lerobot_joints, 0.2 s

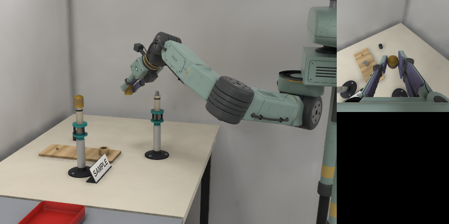R joints -64 103 70 116 89 55 -25, 780 -82 231, 63 -44 -64, -58 -82 0, 27. Torso joints 614. Base. Camera 310 1405 584, 21 -94 -28, -97 -22 1
{"j1.pos": -64.4, "j2.pos": 102.6, "j3.pos": 69.7, "j4.pos": 116.5, "j5.pos": 89.0, "j6.pos": 55.5, "j7.pos": -25.3, "grip.pos": 22, "t1.pos": 613.8, "forward.pos": 0.0, "left.pos": 0.0, "turn_left.pos": 0.0}

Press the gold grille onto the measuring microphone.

{"j1.pos": -70.0, "j2.pos": 106.0, "j3.pos": 63.2, "j4.pos": 121.9, "j5.pos": 86.3, "j6.pos": 58.8, "j7.pos": -31.8, "grip.pos": 12, "t1.pos": 613.8, "forward.pos": -0.2, "left.pos": 0.1, "turn_left.pos": 0.0}
